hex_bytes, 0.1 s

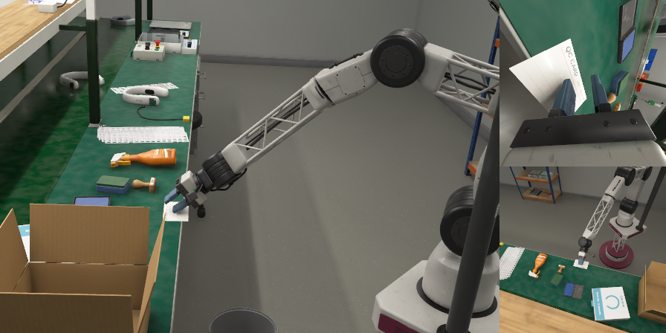R -183 863 1707, -77 64 -4, -64 -77 -4, 29. Camera 890, 2 39 92, 100 -6 0

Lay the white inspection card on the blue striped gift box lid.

800800800800800800AEC
